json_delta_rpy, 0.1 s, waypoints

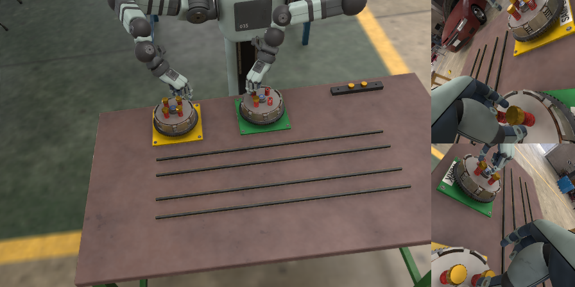R 434 -303 158, -1 0 -100, 50 87 0, 35, tips 12 6 105, 12 72 106, 5 36 62, -9 34 55. L 409 -41 118, 0 0 -100, -69 72 1, 20, tips 15 -16 105, 13 -61 105, 5 -37 62, -8 -34 55. Base. Camera 1398 -192 1052, -63 -1 -78, 9 99 -9

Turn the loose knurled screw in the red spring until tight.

{"right": {"position": {"x": 0.6, "y": -0.8, "z": -0.5}, "thumb": {"thumb_x": 0.0, "thumb_y": 0.1, "thumb_z": 0.0}, "index": {"index_x": 0.0, "index_y": 0.2, "index_z": 0.0}, "middle": {"middle_x": -0.3, "middle_y": 0.0, "middle_z": -0.7}, "ring": {"ring_x": 0.0, "ring_y": 0.0, "ring_z": -0.8}}, "left": {"position": {"x": -5.2, "y": -0.6, "z": -0.9}, "rotation": {"roll": 0.1, "pitch": 0.0, "yaw": 0.0}, "grip": 0.23, "thumb": {"thumb_x": -4.0, "thumb_y": -2.4, "thumb_z": -1.0}, "index": {"index_x": 0.6, "index_y": 0.3, "index_z": -0.5}, "middle": {"middle_x": -0.3, "middle_y": 0.2, "middle_z": -0.2}, "ring": {"ring_x": 0.0, "ring_y": 0.0, "ring_z": 0.1}}, "base": {"forward": 0.7, "left": 0.1, "turn_left": 0.0}}
